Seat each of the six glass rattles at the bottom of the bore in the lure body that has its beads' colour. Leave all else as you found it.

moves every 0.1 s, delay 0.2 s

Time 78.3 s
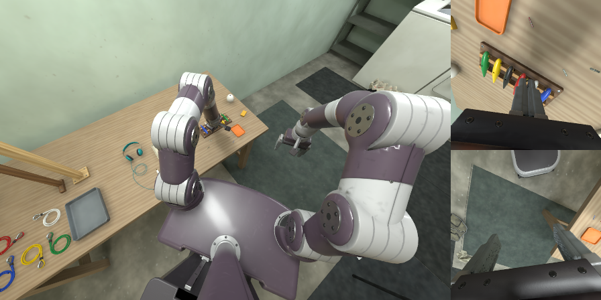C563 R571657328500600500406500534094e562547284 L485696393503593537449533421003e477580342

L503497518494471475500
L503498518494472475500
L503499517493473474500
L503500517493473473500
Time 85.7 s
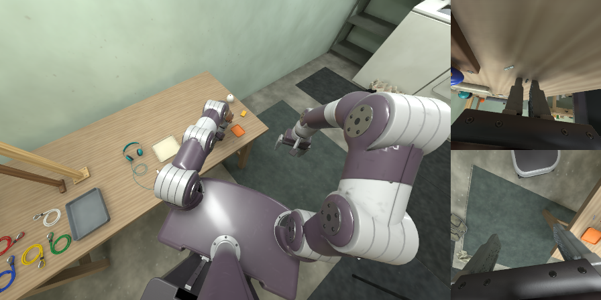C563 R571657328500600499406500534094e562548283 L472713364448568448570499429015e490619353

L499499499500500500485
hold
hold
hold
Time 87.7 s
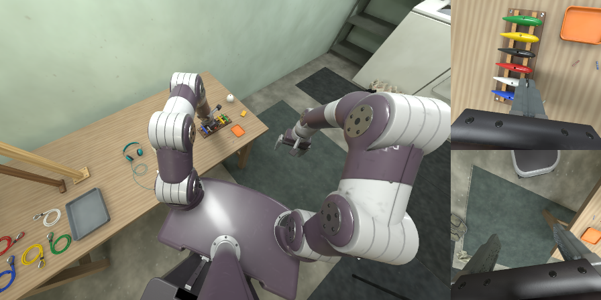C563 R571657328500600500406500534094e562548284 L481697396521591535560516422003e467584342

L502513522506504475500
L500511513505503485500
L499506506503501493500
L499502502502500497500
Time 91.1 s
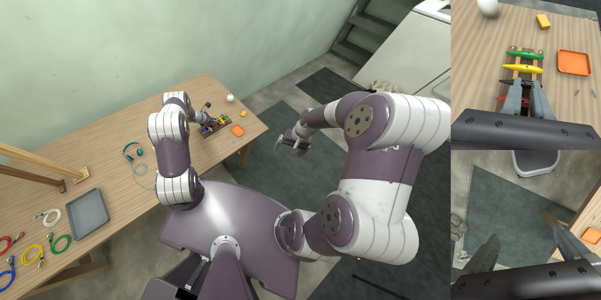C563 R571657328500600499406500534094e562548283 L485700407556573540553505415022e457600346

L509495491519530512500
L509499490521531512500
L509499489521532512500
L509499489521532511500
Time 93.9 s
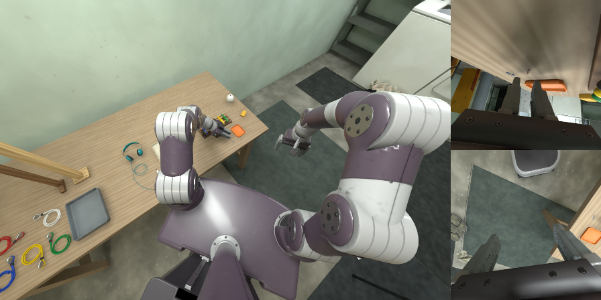C563 R571657328500600500406500534094e562547284 L508709383573568497504500600022e465615342

hold
L500500499500499500493
L499501499
L498502499
L498503500
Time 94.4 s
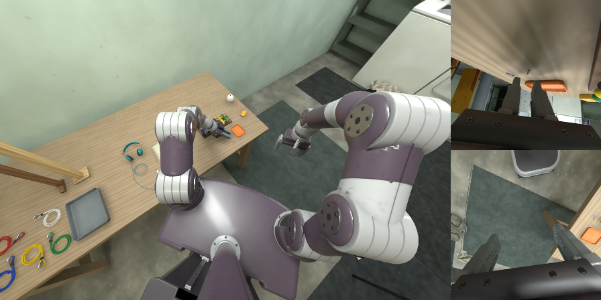C563 R571657328500600500406500534094e562547284 L508709383573568498503500600015e465615342

L499504500
L499504499
L500504499
L500504499501499501500
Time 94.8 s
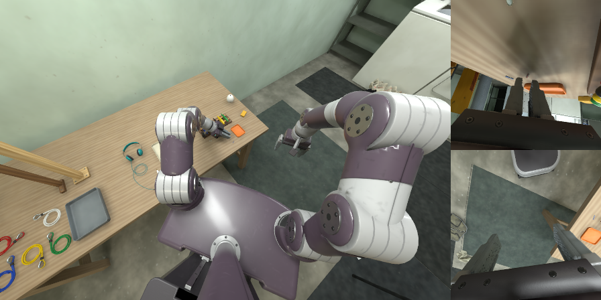C563 R571657328500600500406500534094e562547284 L507711383573568497503501600015e464617342

L500504499
L500504499
L500499499
L500499499500500500500
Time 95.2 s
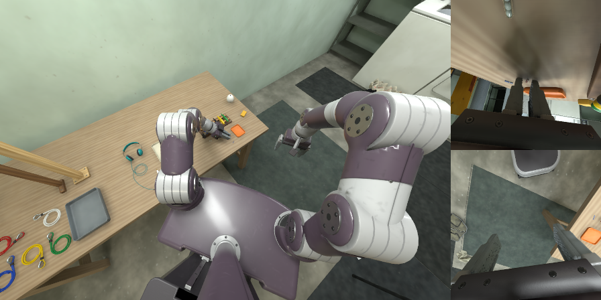C563 R571657328500600500406500534094e562547284 L507713383573568498502500600015e464618342

hold
hold
hold
hold
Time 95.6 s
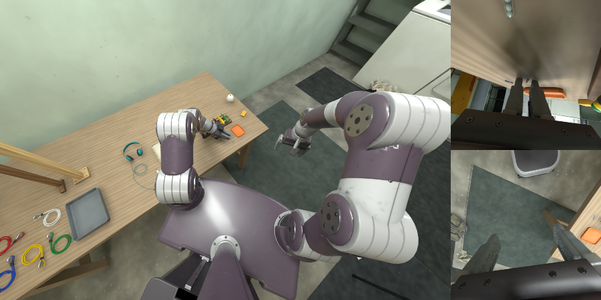C563 R571657328500600500406500534094e562547284 L507713383573568498502500600015e464618342

L500499500
L501498500
L502498500
L502499500
L501500500
L501500499
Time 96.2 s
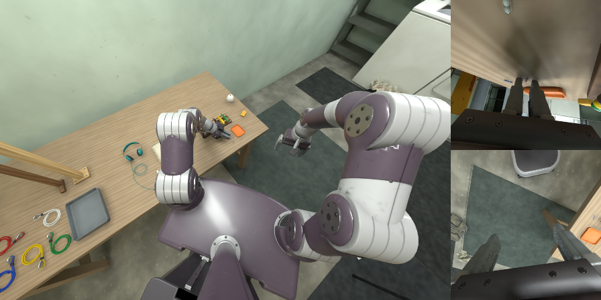C563 R571657328500600500406500534094e562547284 L507713383573568498502500600015e465618342

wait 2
L500499498
L500499497
hold
L500500498
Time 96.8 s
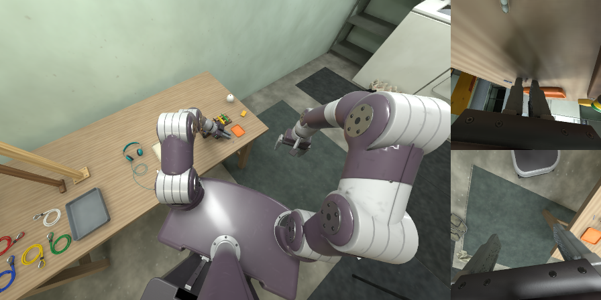C563 R571657328500600500406500534094e562547284 L508713383573568498502500600015e465618342

L500500499
hold
hold
L500500499500500500485
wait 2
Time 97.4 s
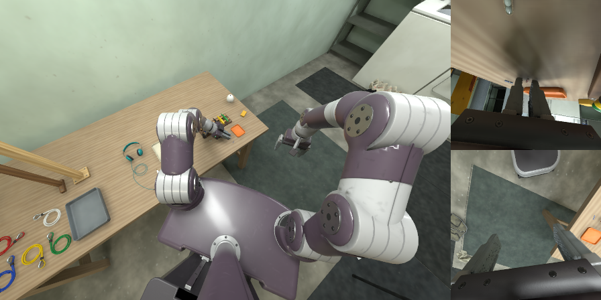C563 R571657328500600500406500534094e562547284 L507713383573568498502500600008e465618342

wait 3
L500493499500500500504
L500484499498498500500
L497470501494492501500
L495463502488486500500
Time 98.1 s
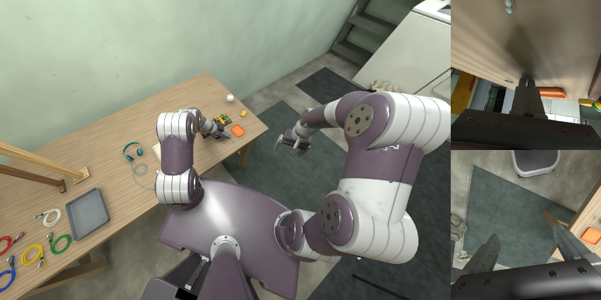C563 R571657328500600499406500534094e562547284 L507711383573568499502500600003e465615342

L492467503482479499500
L489478505477473499500
L488489506475470499500
L488496506476469498500
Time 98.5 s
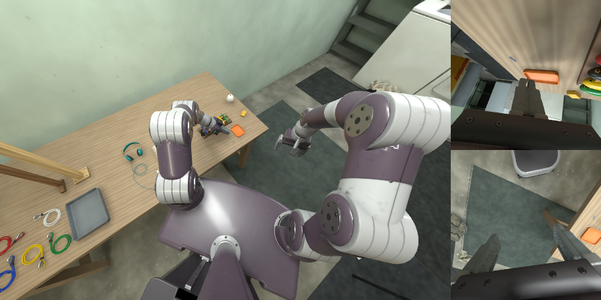C563 R571657328500600500406500534094e562547284 L505699384573569503477520595003e463603341

L488498506476469497500
L488498506476469497500
L488499506476469496500
L488499506476469496500
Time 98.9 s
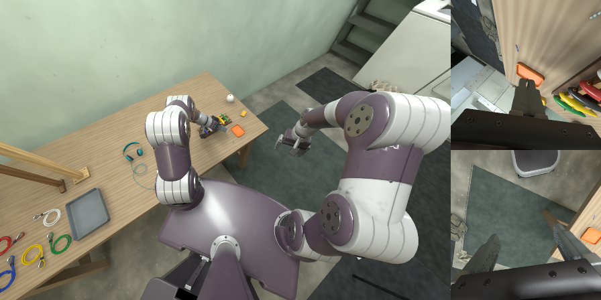C563 R571657328500600500406500534094e562547284 L500697387571569511441551563003e460600341

L487499506476469495500
L488499506476469494500
L488499506476468494500
L488499506477469493500
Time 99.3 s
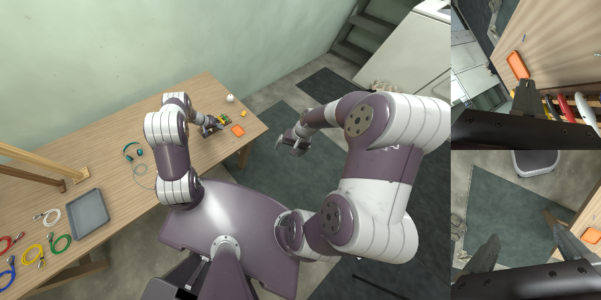C563 R571657328500600500406500534094e562547284 L494697390569570519428568511003e458598343

L488499505477469492500
L488499505477469492500
L488499506478469492500
L488499506478468491500
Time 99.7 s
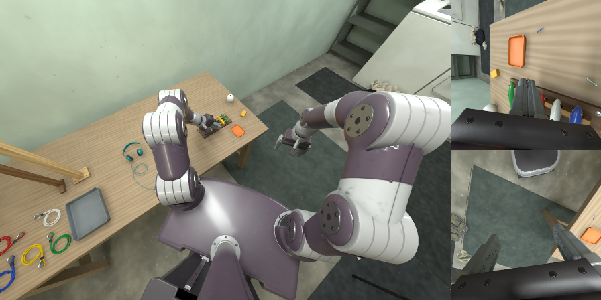C563 R571657328500600500406500534094e562547284 L489697393566571525443569455003e455596344

L488499506478468490500
L488499505478469490500
L488499505479469489500
L488499506479468489500
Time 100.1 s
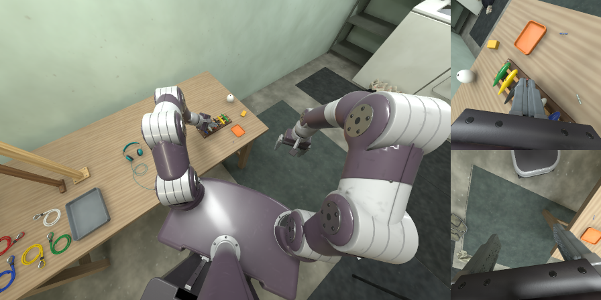C563 R571657328500600500406500534094e562547284 L485697396563571531477555420003e453595345

L488500506479468489500
L489502506480469488500
L490507505482472489500
L491512504485477491500
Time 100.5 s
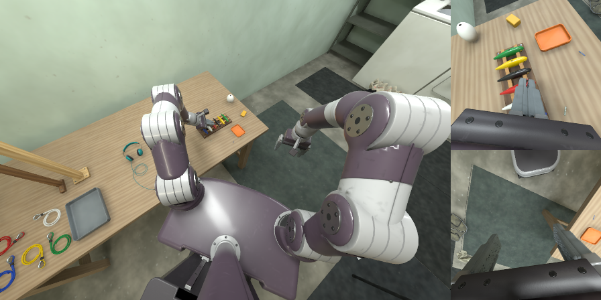C563 R571657328500600500406500534094e562547284 L479697398559573536525527407003e451594346

L494512502491485494500
L497508501496492497500
L499503499
L500500499500499500500
